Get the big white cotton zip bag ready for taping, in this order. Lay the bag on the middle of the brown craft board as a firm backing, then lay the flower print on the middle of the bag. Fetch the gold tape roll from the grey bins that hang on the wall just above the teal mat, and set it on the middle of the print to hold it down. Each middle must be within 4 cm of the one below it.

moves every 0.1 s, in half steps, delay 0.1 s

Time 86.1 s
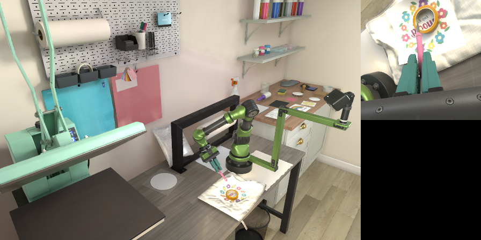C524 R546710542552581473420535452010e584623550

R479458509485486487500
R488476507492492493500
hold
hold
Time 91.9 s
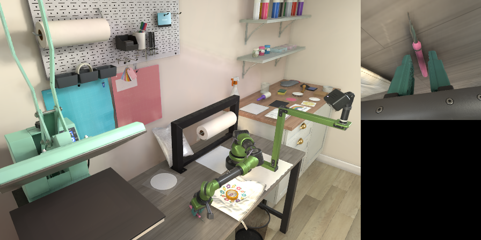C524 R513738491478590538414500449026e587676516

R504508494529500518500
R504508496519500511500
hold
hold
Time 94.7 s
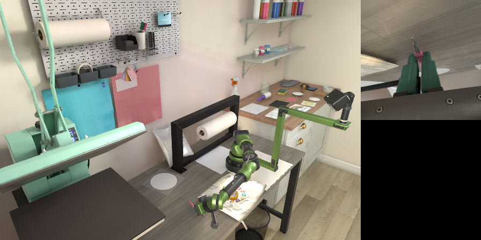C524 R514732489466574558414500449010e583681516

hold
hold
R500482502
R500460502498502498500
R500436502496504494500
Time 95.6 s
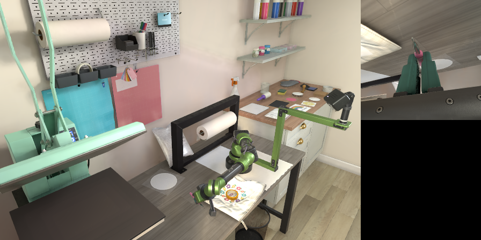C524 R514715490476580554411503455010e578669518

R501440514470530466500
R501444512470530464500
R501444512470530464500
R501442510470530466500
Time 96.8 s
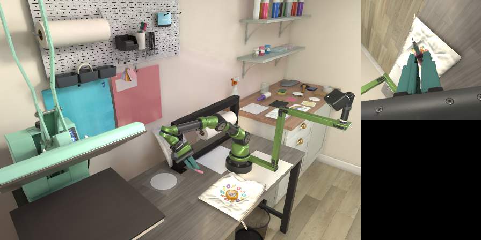C524 R513676497560577481421561495010e543640550

R493430514470528464500
R491430519470528464500
R489428521470528464500
R488428525472528464500
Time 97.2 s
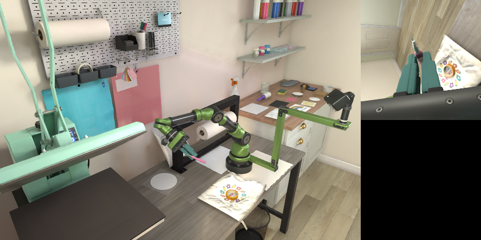C524 R511661501571552452439579495010e541633561

R488426527472528464500
R486424531470528464500
R486424535470528464500
R484424539470526462500
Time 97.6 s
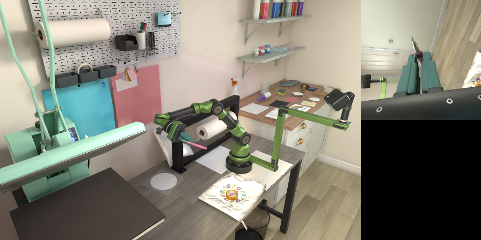C524 R508645506568520429460591487010e543627572

R483422543470526462500
R481418549470526462500
R479416553470524462500
R478416558470524462500
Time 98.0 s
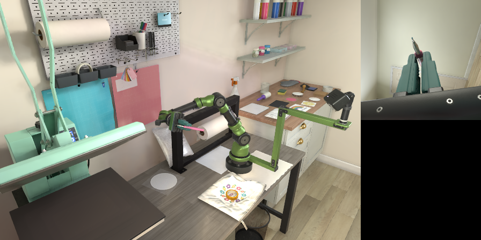C524 R505628515553485416483595472010e548621582

R478414563468524464500
R478412569468522464500
R477414574470522462500
R477416578470520464500
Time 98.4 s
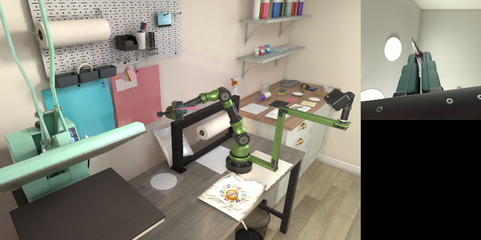C524 R500609529529454416503588453010e557615589

R477416582470518466500
R477418584472518466500
R477420586472516468500
R477424586472516470500
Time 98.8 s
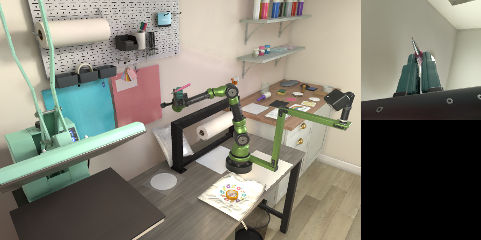C524 R494591546503433426517573434010e568612593

R477424586472516470500
R479426587472516470500
R480426589474514470500
R480426589474516468500
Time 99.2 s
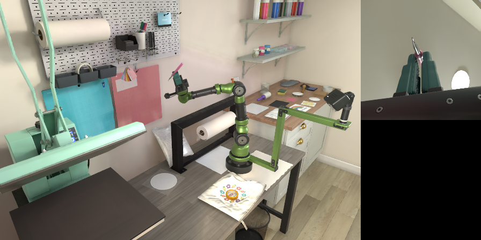C524 R489575564478422442523554419010e579610594

R479428587472516468500
R478430590472516468500
R478430590472516470500
R480430589472516470500
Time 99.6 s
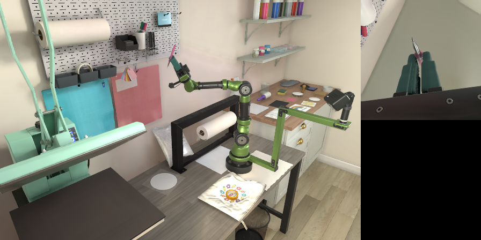C524 R484560583454421461524532408010e588609594

R479432587474516468500
R477436586476514471500
R473444582478512475500
R466458570485508483500
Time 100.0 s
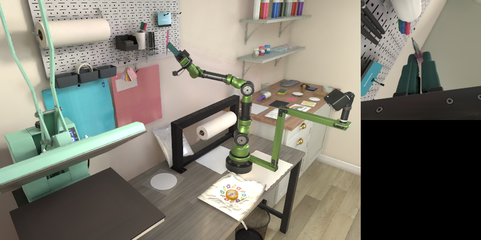C524 R480545602433428481518509402010e590609594

R464470558491506491500
R459480549
R459484543498502498500
R466492534
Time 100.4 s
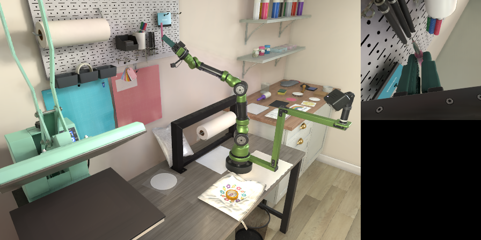C524 R472538615427433489514500401010e580610596

R476498526500500500500
R481504517
R487504513
R489504511e484504497
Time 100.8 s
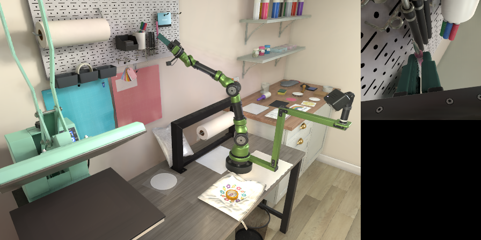C524 R466537621426433490514500401010e571611598

R491504509e484504495
R492504504
hold
hold
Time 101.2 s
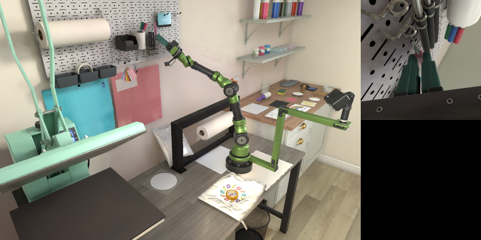C524 R464538623426433490514500401010e568612598

hold
R500504498
R502508498
R502512498
R500514498
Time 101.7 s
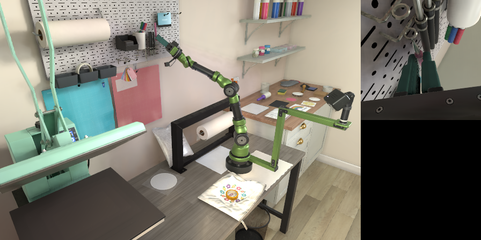C524 R464539623426433490514500401010e569612598

R500516500
R500516500
R500516500
R500516500
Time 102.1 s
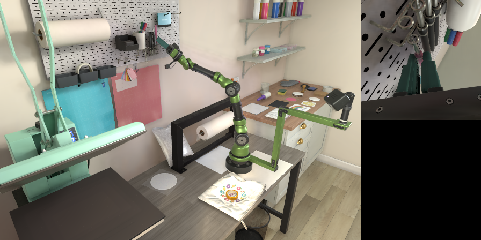C524 R464542623426433490514500401010e571611598

R500516500
R500518500
R500518500
R500520500
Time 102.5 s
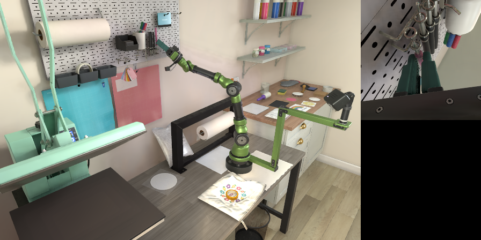C524 R464546623426433490514500401010e572611597

R500518500
R500516500
R500510500
hold
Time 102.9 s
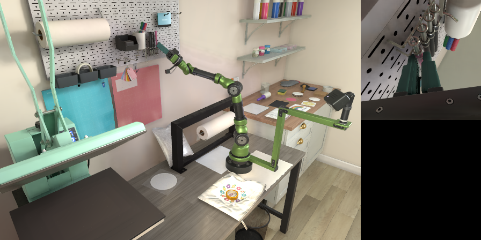C524 R464550623426433490514500401010e574610597

hold
R500500500500494500500
R500500500500488500500
R500500502500486500500
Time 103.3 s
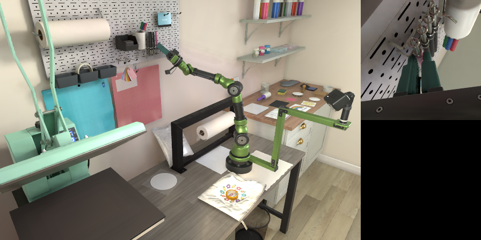C524 R464550623427433489516500401010e574611597

R500500500500486500500
hold
hold
hold
